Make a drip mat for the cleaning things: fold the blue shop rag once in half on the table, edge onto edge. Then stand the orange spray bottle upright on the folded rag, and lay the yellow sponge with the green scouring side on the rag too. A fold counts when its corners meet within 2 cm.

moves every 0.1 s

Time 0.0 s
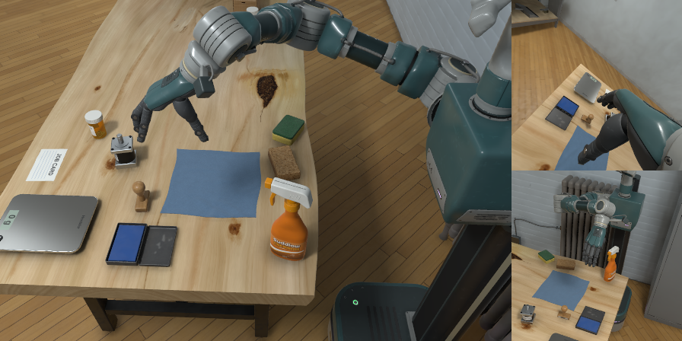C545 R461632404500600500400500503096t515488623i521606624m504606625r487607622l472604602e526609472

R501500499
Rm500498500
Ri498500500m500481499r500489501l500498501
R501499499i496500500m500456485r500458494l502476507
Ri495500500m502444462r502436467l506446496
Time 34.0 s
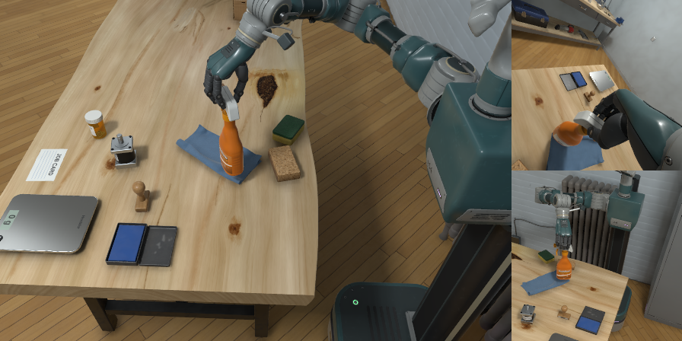C545 R483645453497600502412498453017t516530624i521563626m503561625r488560622l473559609e563622517

R473498546501516501500
R473498545501516502500
R475498543501515502500e500499500
R479498536501513501500e499496499
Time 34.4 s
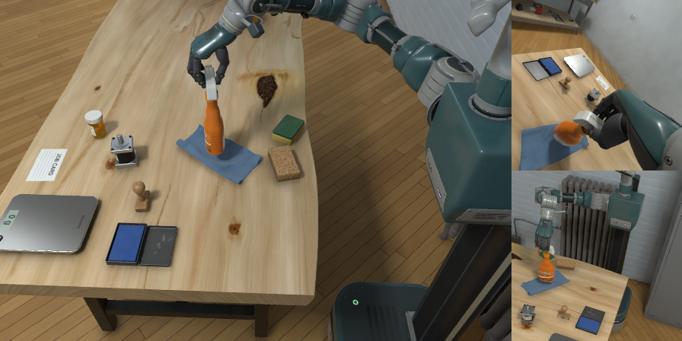C545 R471645473496600503403497475017t515530624i521563626m503561625r488560622l472558609e564623518

R483499529500511501500
R488504520501508501500
R493509512501505501500
R497512505
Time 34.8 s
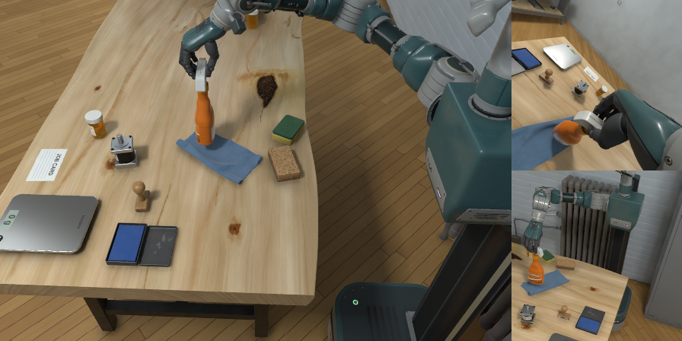C545 R465648483496600504401497487017t515530624i521563626m503561625r488560622l472558609e563623518

R499513502500501501500
R500513500
R501511499
R502506498
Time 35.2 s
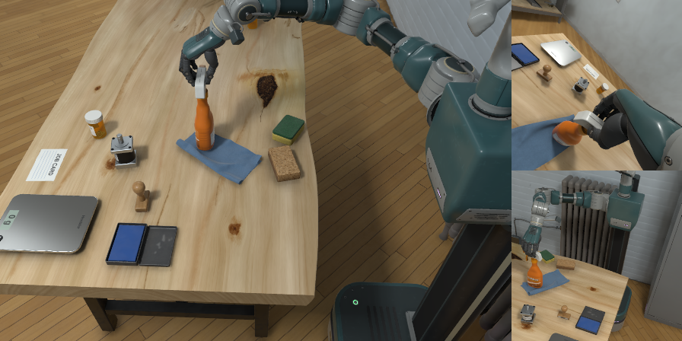C545 R465654484495600504401496488017t515530624i521563626m503561625r488560622l472558609e564625518

R502502498500500500500t499531487i499479491m501491496r500496498l501499500
Rt499511497i500493498m500497499r500498500l501500500
Rt500499500i500501500m500501500r500501500l500501500
Rt500499500l500502500
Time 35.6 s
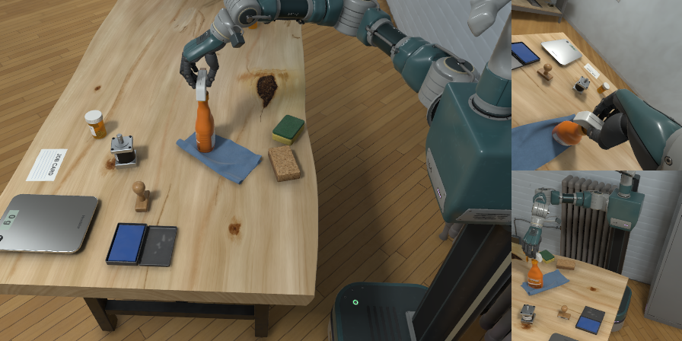C545 R465655484496600504401496488020t516528624i520563626m503562625r487560622l473558609e564626518

Rt500499500i500502500m500502500r500502500l500502500
Rt500499500i500502500m500502500r500503500l500503500
Rt500496500i500505500m500506500r500507500l500507500
Rt500491500i500510500m500511500r500510500l500514500
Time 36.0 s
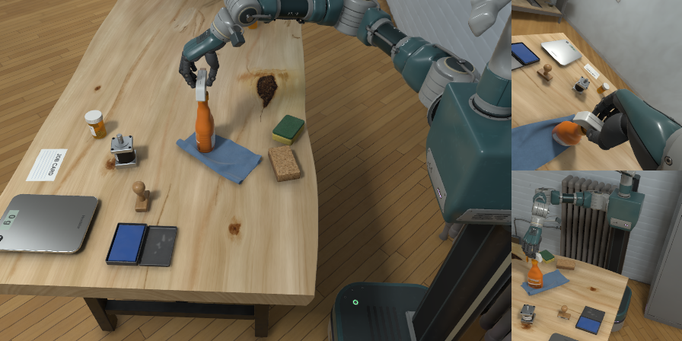C545 R465655484495600504401496488025t516526624i521567626m503565625r487564622l473562610e564626518

Rt500488500i500513500m500515500r500514500l500515500
Rm500510500r500512500l500514500
Rl500509499
Rm501501500
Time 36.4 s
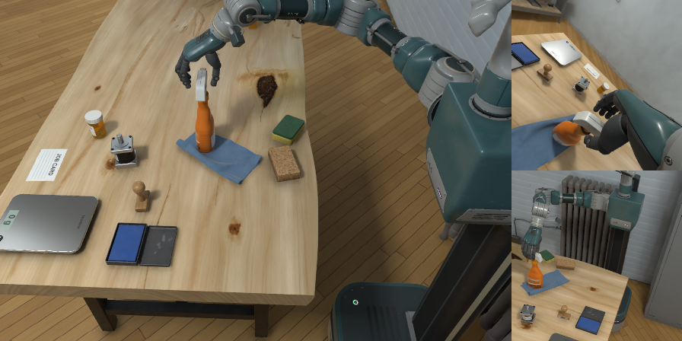C545 R465655484495600504401496488050t516514624i521579626m503579625r487579622l472580610e564626518

Rl500502500
Rt499500500
hold
hold
R501489499
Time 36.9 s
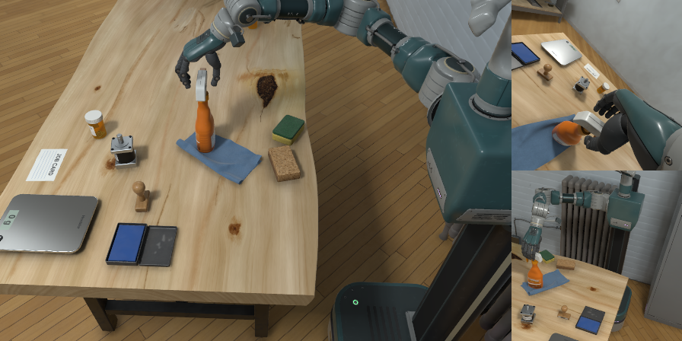C545 R465655484496600504401496488050t515514624i521579626m504579625r487580622l472582609e564626518

R501478499t500498500i500502499m500503500r500503500l500503500
R505469499500501500500t500492500i500508499m500509500r500509500l500508499
R512468500500504500500t500487500i500513500m500514500r500514500l501509499
R527476504500508500500t500485500i500515500m500515500r500515500l501510497
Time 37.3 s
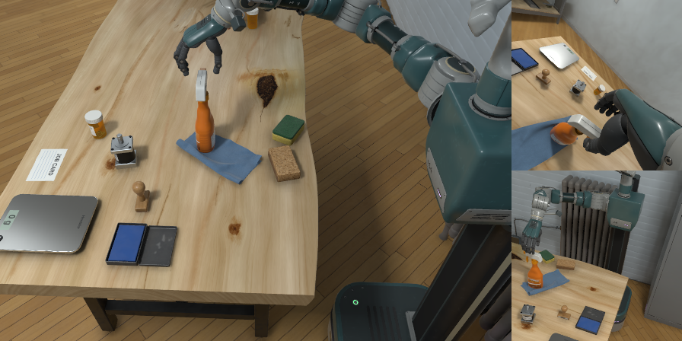C545 R467644484496600504401496490065t515507625i521587625m504587625r487588622l472589609e564622518

R542488507499513499500
R551497509499515499500l499506498
R553502509498516499500
R552510509498516499500
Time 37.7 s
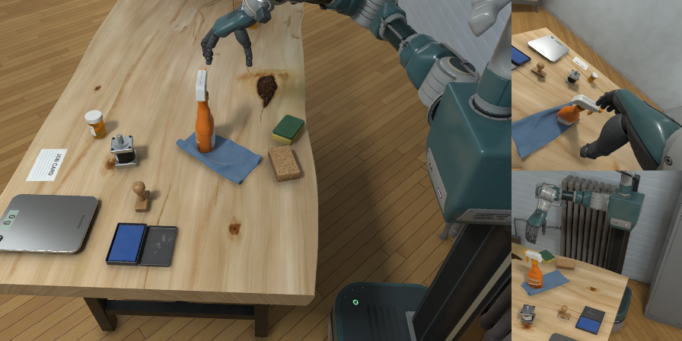C545 R486642488497600503401496511085t515497624i521597625m504597625r487598622l473595607e578624524

R550518508499515498500
R545528507499514498500l500502499
R540536506499512499500
R533543505499510499500
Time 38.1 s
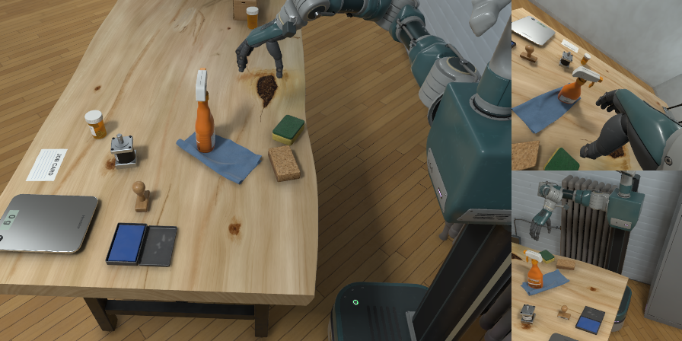C545 R505653491498600502405498531085t515497624i521597625m504597625r487598622l473596606e595628528

R528546504499508499500
R526548504500507499500
R525547504500507499500
R523543503499507499500
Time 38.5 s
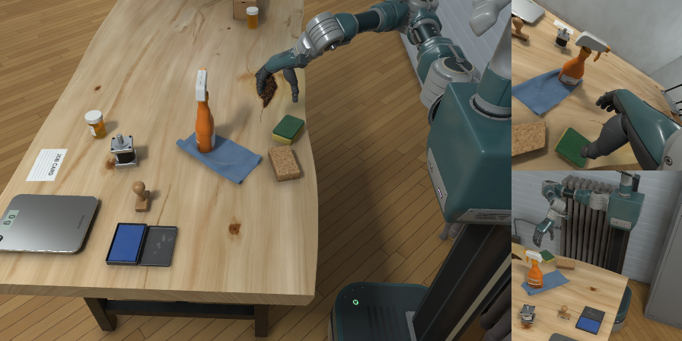C545 R516673494499600501409499542085t515497624i521597625m504597625r487598622l473596606e609631528

R521539502499506500500
R517532502500505500500
R514524501500504500500
R508513500
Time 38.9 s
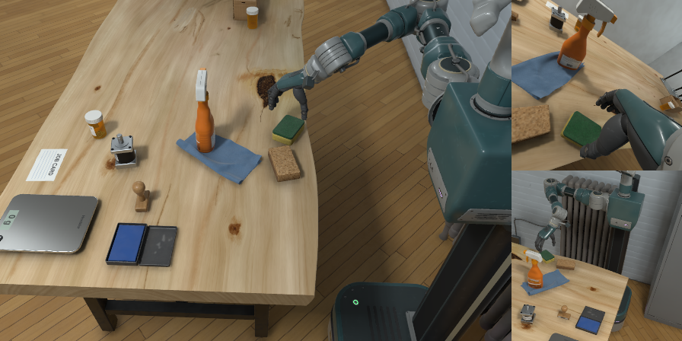C545 R524687495500600500413500549085t515497624i521597625m504597625r487598622l473596606e615630527

hold
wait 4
R500499499
hold
hold
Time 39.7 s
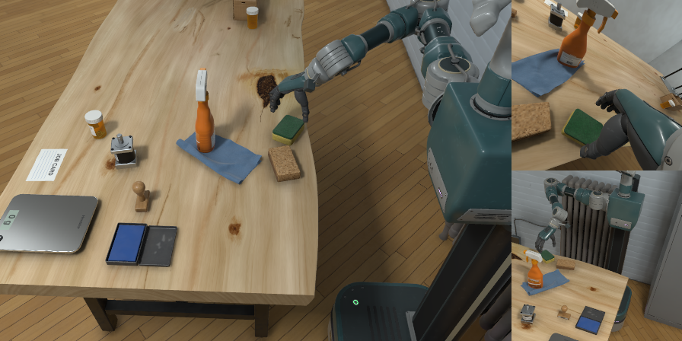C545 R524688495500600500413500549085t515497624i521597625m504597625r487598622l473596606e616630527

hold
R501509500
R502519500
R503523500
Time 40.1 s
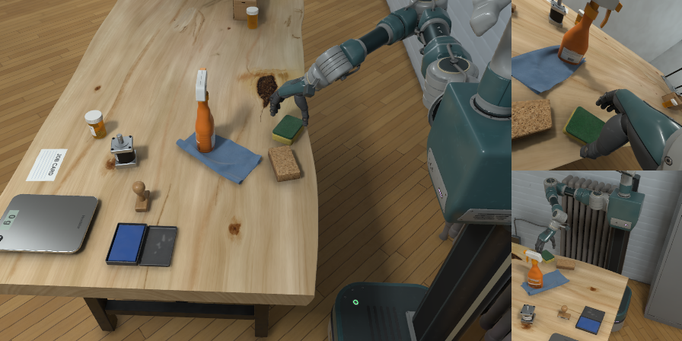C545 R524693495500600500413500549085t515497624i521597625m504597625r487598622l473596606e615630527

R502521500
R501519500
R501518499
R501516499
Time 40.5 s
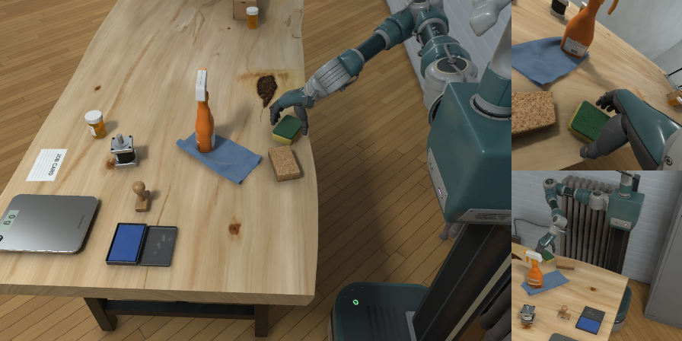C545 R525701495500600500413500549085t515497624i521597625m504597625r487598622l473596606e613630528

R501513499
R501507499
R501502499
hold
Rt500503500i500497500m500497500r500499500l500497501
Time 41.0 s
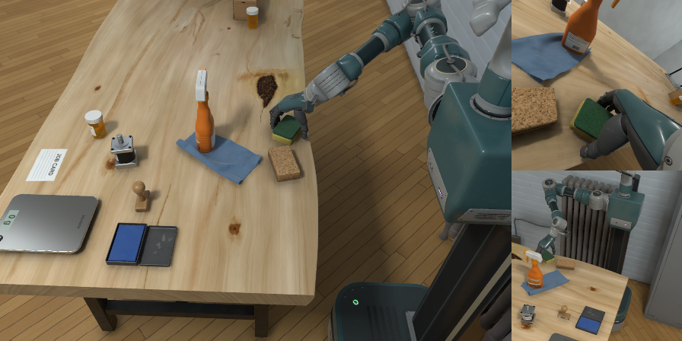C545 R525704495500600500413500549085t515497624i521597625m504597625r487598622l473596607e612630528

Rt500508500i500491500m500492500r500493500l500492503
Rt500512500i500488500m500488500r500489500l500488502
Rt500511500i500488500m500488500r500489500l499489501
Rt500511500i500488500m500488500r500489500
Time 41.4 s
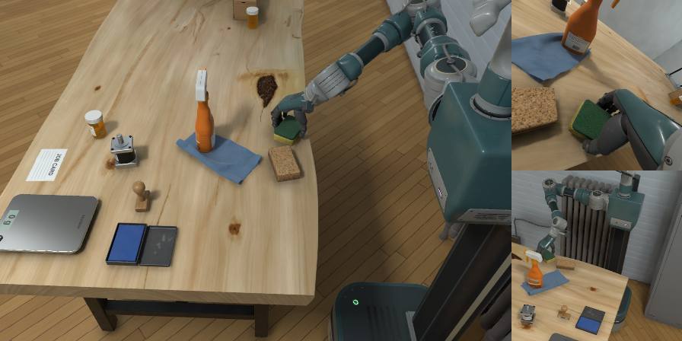C545 R525704495500600500413500549061t515508624i521584625m504584625r487586622l473581610e612630528

Rt500510500i500495500m500495500r500490500
Rt500503500i500495500m500495500r500495500
Rt500499500i500499500m500499500r500494499l500498500
Rt500503500i500497500m500498500r500494499l500497500
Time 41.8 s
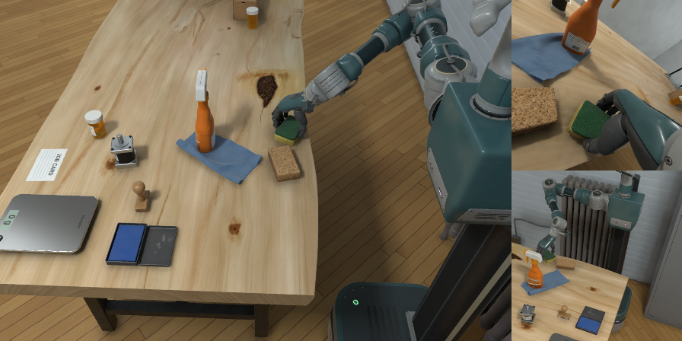C545 R525704495500600500413500549057t515508625i521580625m504580626r487579622l472579610e612630528

hold
R501499499
R501493499
R500486499l500499500
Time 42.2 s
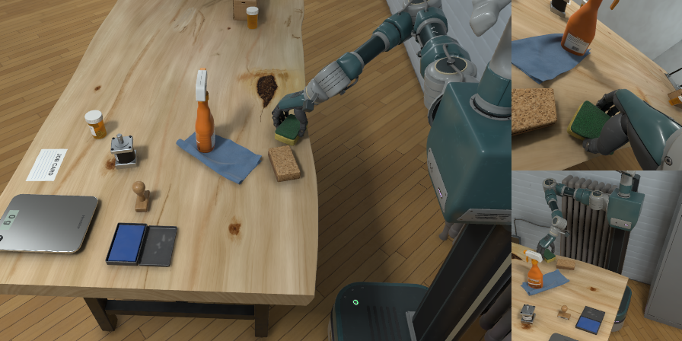C545 R525702495500600500413500549056t515509625i521580626m504580626r487577622l472577610e613630528

R500482499
R501482499i500498500
R501488499t500505500i500497500m500498500r500497500
hold
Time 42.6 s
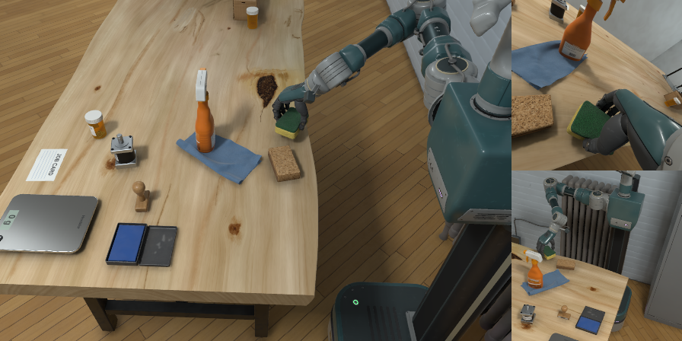C545 R525696495500600500413500549055t515509625i520579626m504579626r487576622l472576610e615630528

Rt500506500l500499500
hold
Rr500497500
Ri500497500l500499500
R499494498
R497486496m500498499
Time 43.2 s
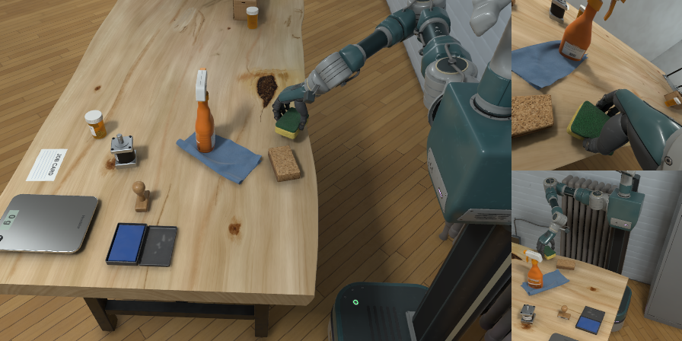C545 R524696495500600500413500549053t515510625i520578626m504578626r487575622l472575610e615630528

R493476492t500506499
R488469488
R481466482500501500500l500499500
R474468476500502500500t500506500i500497499m500498500r500497500
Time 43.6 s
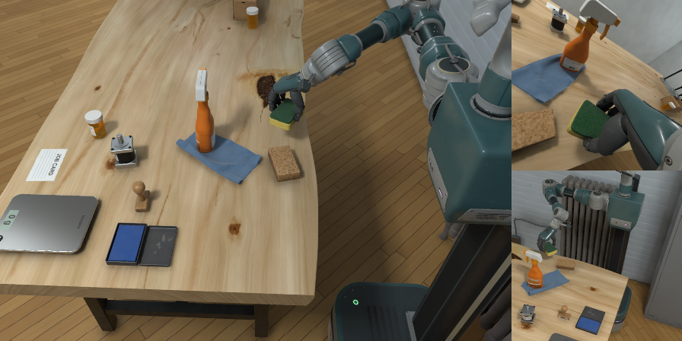C545 R519684491500600500413500550052t516511624i520578626m504577625r487575622l472575610e608631528

R468475471500502500500l500498500
R463484467501503500500
R461492465501503499500
R461498464500503500500e439502484
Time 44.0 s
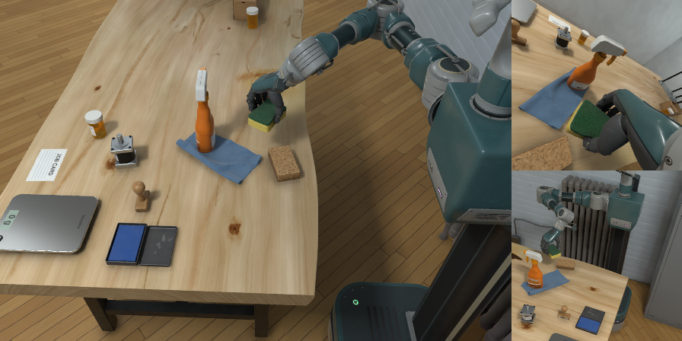C545 R504677478500600500415500553051t516511624i520577625m504577625r487574622l472573610e582633525

R464508466
R469520471500502501500
R476530477
R484534484
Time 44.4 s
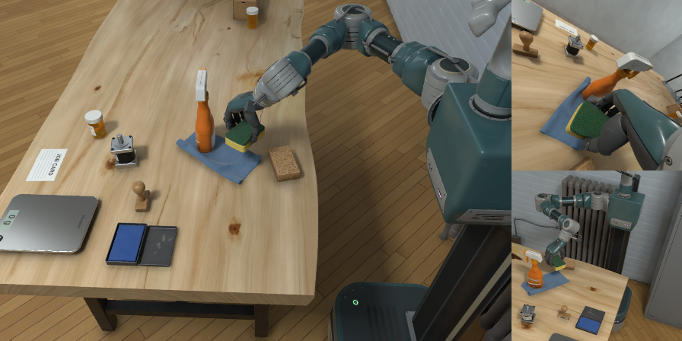C545 R490684466500600500417500556051t516511624i520577625m504577625r487574622l472573610e562636517

R491531490
R496525495500501500500
R498521496
R499519497
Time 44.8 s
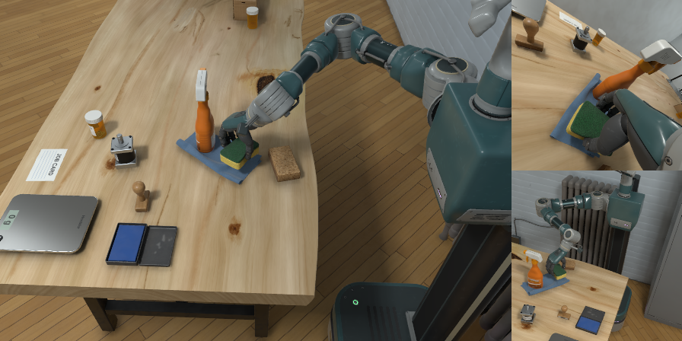C545 R487696463500600500417501556051t516511624i520577625m504577625r487574622l472573610e559640515

R500518498
R500515499
R501510499t499505500i501500500m500501500r501500500l500502500
R501504499t499498501i501507501m500508501r500509500l500511500
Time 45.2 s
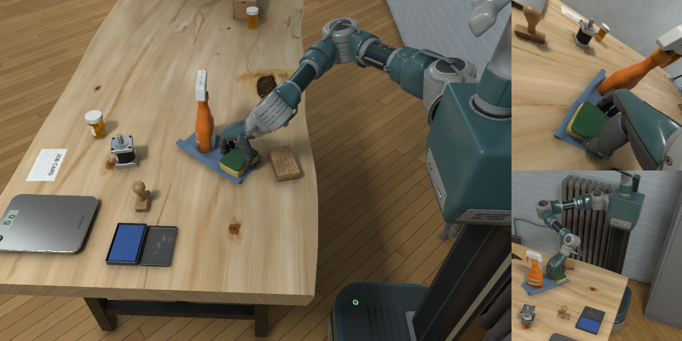C545 R487702463500600500417500556051t516511624i521577625m504577625r487574622l472574610e558643514

Rt499490500i500515500m500516500r500516500l500520498
Rt499489500i500516500m500516500r500517500l500520497
Rt500490499i500512499r500515499
Rt500495500i500505500r500508499
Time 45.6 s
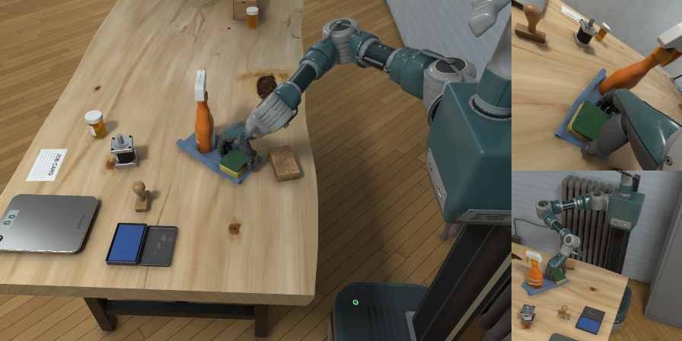C545 R487703463500600500417500556079t515500625i521594625m504594626r487593622l472595607e558643514

hold
hold
hold
hold
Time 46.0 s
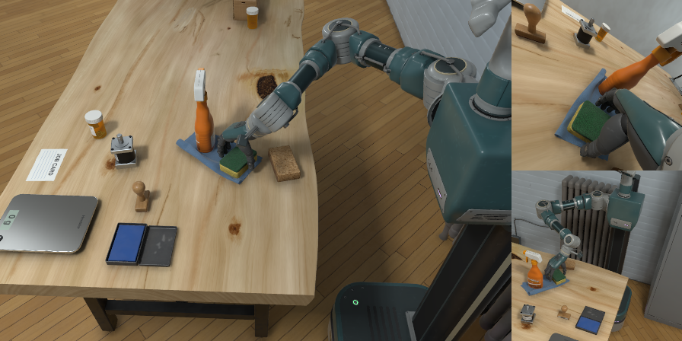C545 R487703463500600500417500556082t515498625i521595625m504595625r487596622l472595607e558643514

hold
R501489499
R501478499t500501500i500498500m500497500r500497500l500497501
R501467499501499501500t500507500i500492500m500492500r500492500l500495502
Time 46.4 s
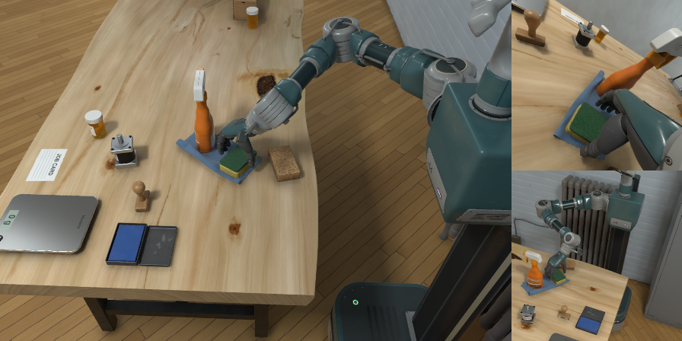C545 R487699462500600500417500556082t515498625i521595625m504595625r487596622l472594607e558642514

R501461499501498500500t500510500i500488500m500489500r500488500l500495502
R501455498500494500500t500510500i500496500m500495500r500495500l500495501
R502450498500490500500t500502500i500496500m500495500r500495500l500496500
R503446497500488500500t500502500i500498500m500498500
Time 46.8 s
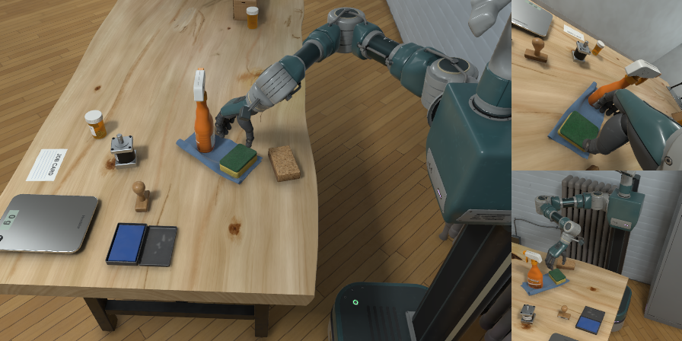C545 R487680462500600500413500549063t515508625i521586626m504586625r487586622l473586610e560635516

R503444496500487500500t500502500
R502443497500485500500e508479504
R500444500500485500500e507479503
R492447507500484500500t500502500i500498500m500498500
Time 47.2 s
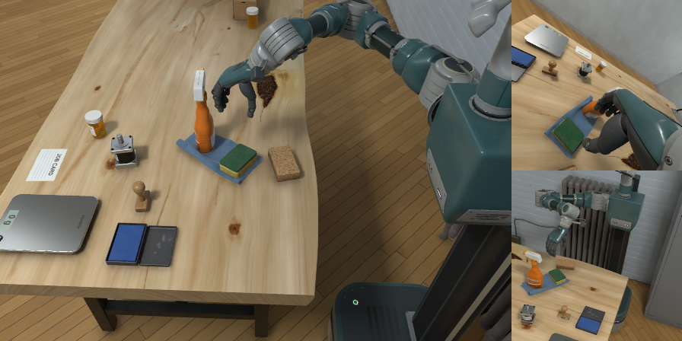C545 R488657462500600500405500530059t515509625i521584626m504584626r487584622l472586609e563627517

R483453515500483500500t500500499i500499500m500499500
R473466525500484500500t500501500i500498500
R467479532500486500500i500501500m500501500
R465491533500489500500
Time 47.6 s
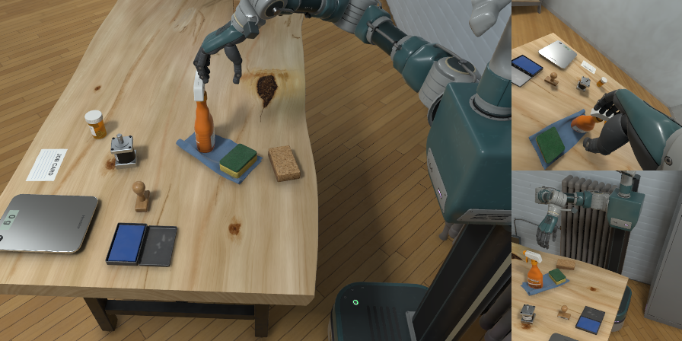C545 R477642472500600500400500508057t515510625i521582626m504583626r487584622l472586609e563623517

R468499530500492501500
R474502525501494501500
R481502519501495501500
R490500510
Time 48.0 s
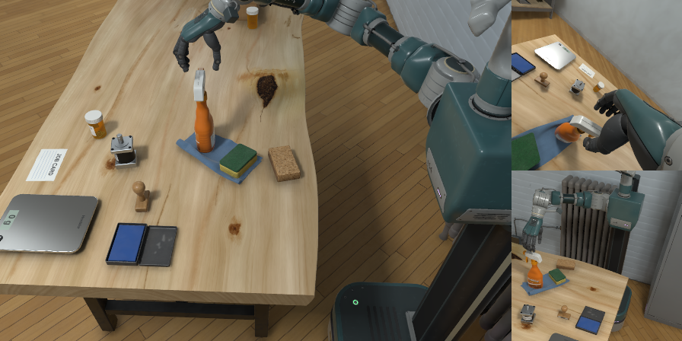C545 R465642483500600500400500497058t515511625i521583626m504583626r487584622l472586609e559624515

R497500502
hold
hold
hold
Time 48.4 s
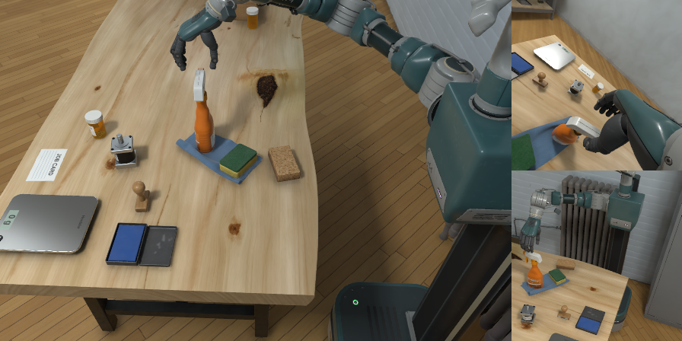C545 R464642484500600500400500497058t515511625i521583626m504583626r487584622l472586609e559624515

hold
R502499498
hold
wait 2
R501509499500495500500
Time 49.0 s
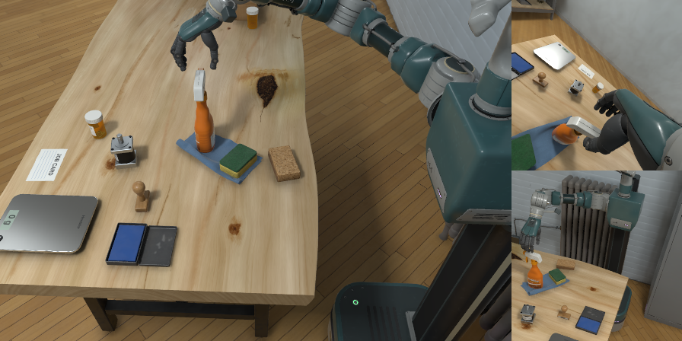C545 R465642484500600500400500497058t515511625i521583626m504583626r487584622l472586609e559624515

R501519498500490500500
R501524499500490500500
R501522499500493500500
R501519499500496500500
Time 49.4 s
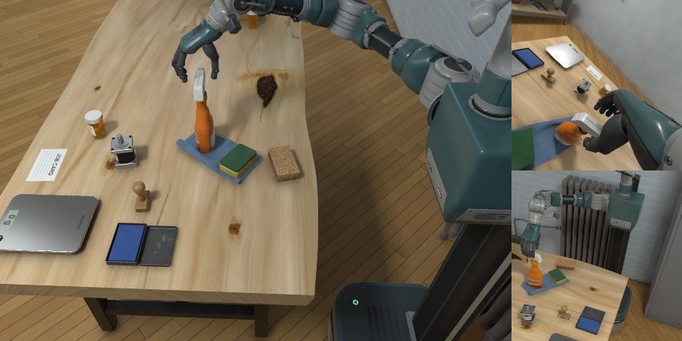C545 R464651484500600500401500484058t515511625i521583626m504583626r487584622l472586609e561628517

R501515498
R501508498
R501503499
hold
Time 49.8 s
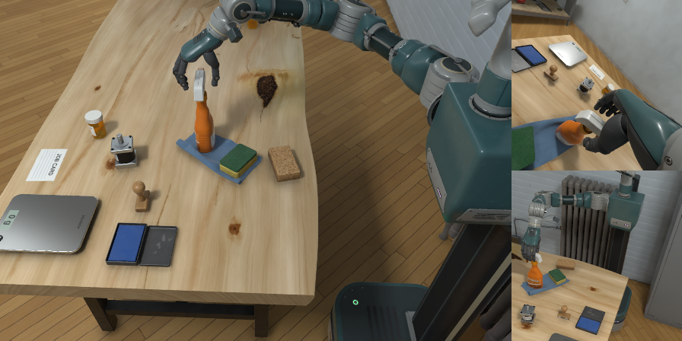C545 R464655483500600500402500483058t515511625i521583626m504583626r487584622l472586609e562629517

Rt500501500i500497500m500497500r500497500l500497500
Rt500503500i500495500m500495500r500495500l500494500
Rt500504500m500495500r500495500
Ri500495500m500495500r500495500l500495500
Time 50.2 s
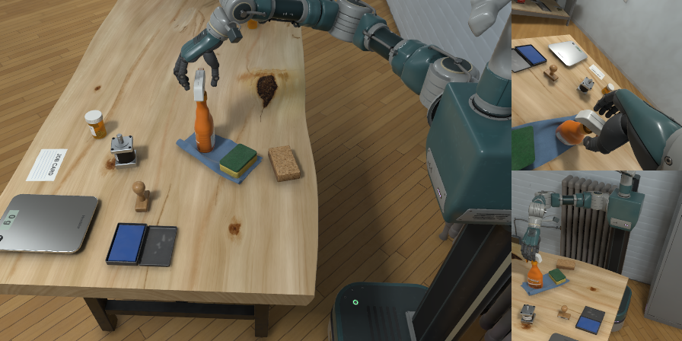C545 R464655483500600500401500483051t515513625i521579626m504579626r487580622l473581609e562630517

Rt500504500i500495500m500495500r500495500l500495500
Rt500504500i500495500m500495500r500495500l500494500
Rt500504500i500494500m500495500r500495500l500495500
Rt500505500i500494500m500494500r500495500l500495500
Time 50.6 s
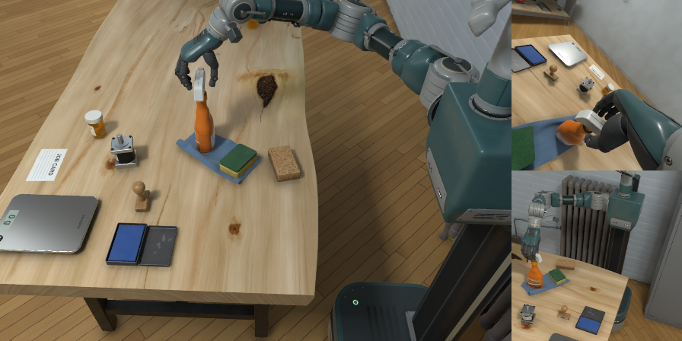C545 R464655483500600500401500483041t515517625i521573626m504573626r487574622l472574609e562630517

Rt500505500i500494500m500494500r500495500l500495500
Rt500506500i500494500m500494500r500495500l500495500
Rt500506500i500494500m500494500r500495500l500495500
Rt500506500i500499500m500494500r500495500l500495500
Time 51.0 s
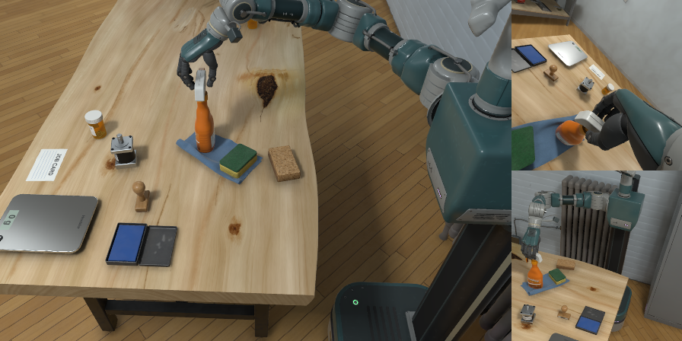C545 R464655483500600500401500483027t515523625i521566626m504566626r487568622l472568609e562629517

Rt500506500m500494500r500495500l500495500
Rt500507500m500494500r500495500l500495500
Rt500502499i500498499m500499499r500494500l500495500
Rt501518494i500489497m500495497r500495500
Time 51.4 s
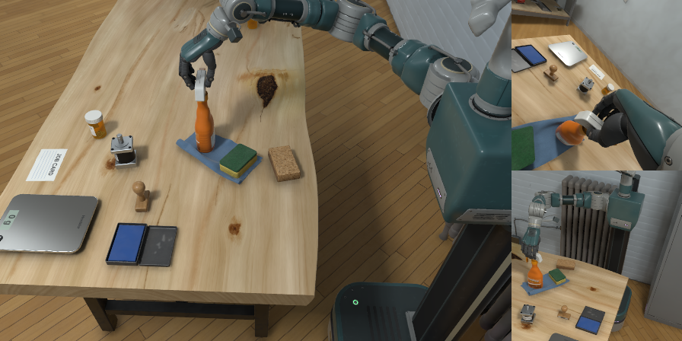C545 R464655483500600500401500483022t516528625i521566625m504562626r487561622l472562609e562629517

Rt503534486i499481494m500490495
Rt505544477i499476491m500486494r501493497
R501498499t505542478r501492497
R501495499t505542478i500475490m501485494l500499500
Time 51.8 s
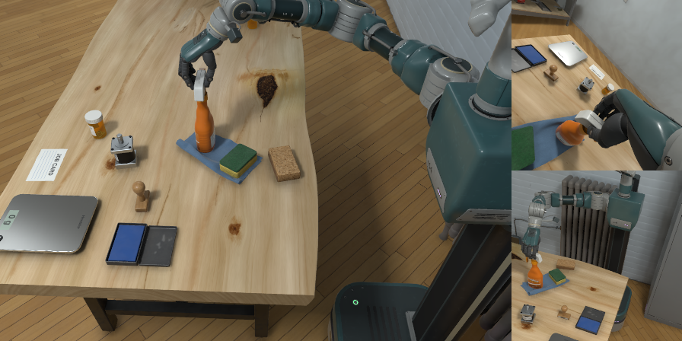C545 R464655483500600500401500483017t517531624i520565625m503562625r487559622l472560609e562630517

R501492499t504541478r501494498
R501490498r501494498
R502490498t502543477
R502492498
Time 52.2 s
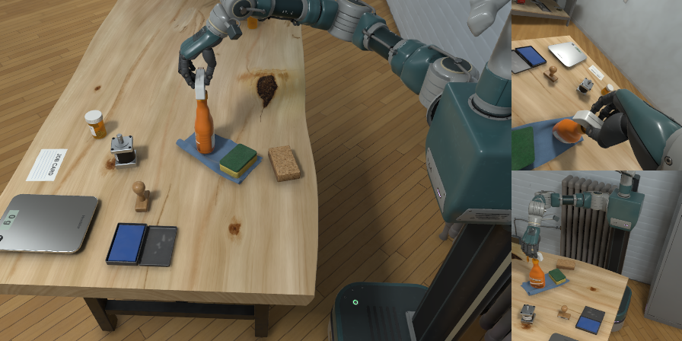C545 R464653483500600500401500483017t518529625i527563625m504561626r488559622l472559609e561629517

R501494499
hold
hold
R498497503500502500500
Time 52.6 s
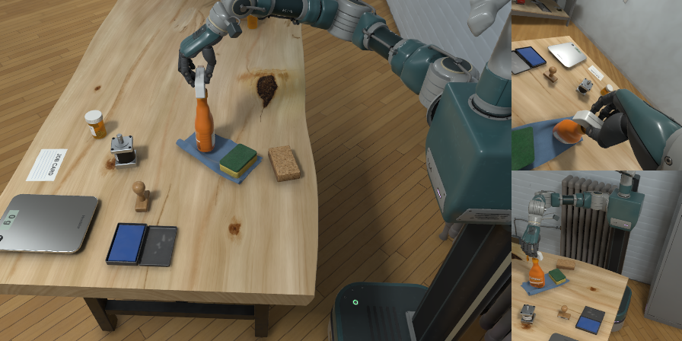C545 R464652483500600500401500483017t518529625i527563625m504561626r488559622l472559609e561629517

R495497507500504500500
R493498509500504500500t501543477i493476490r501492497
R493498510500504500500
R494498510500504500500
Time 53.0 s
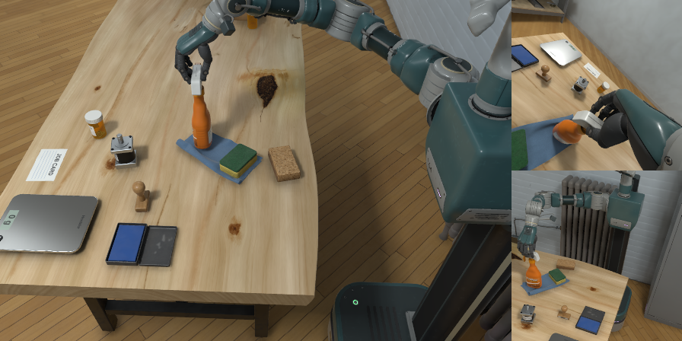C545 R461653487500600500401500488017t518529625i527562625m504561626r488559622l472559609e560628516

R494498510500505501500
R494499508500504501500
R495500507501503500500
R497503503501502500500i492476489
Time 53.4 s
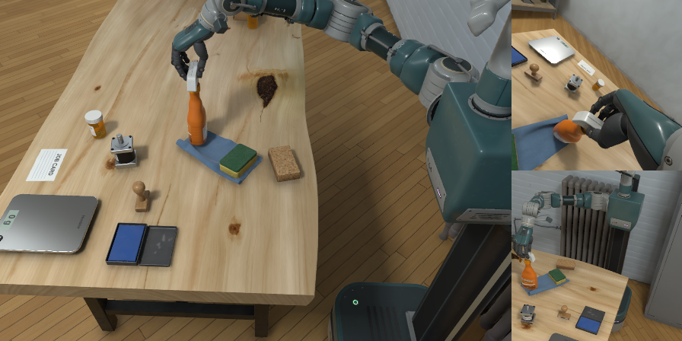C545 R458653492500600500400500494017t517528625i527561625m504560626r488559622l472559609e558628515

R500504501
R501503499
R502501499t501535486i493481492m501490496r500493497
Rt500513497i497494498m500497499r500498499
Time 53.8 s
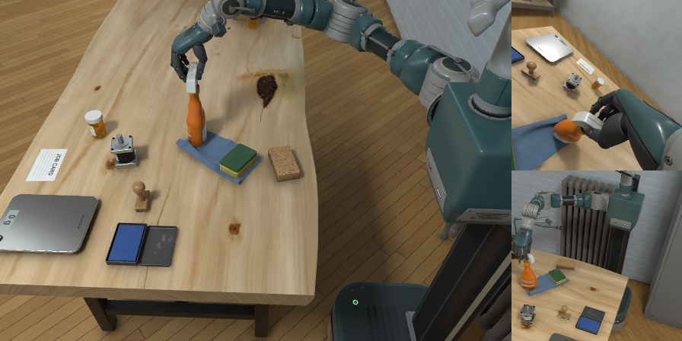C545 R458655492500600500400500495018t517528625i527561625m504560625r488559622l472559609e559629515

Rt500499500i501501500m500501500r500501500l500501500
Ri502501500m500502500r500502500l500502500
Rt500499500i502502500m500502500r500502500l500503500
Rt500499500i501502500m500502500r500503500l500503500
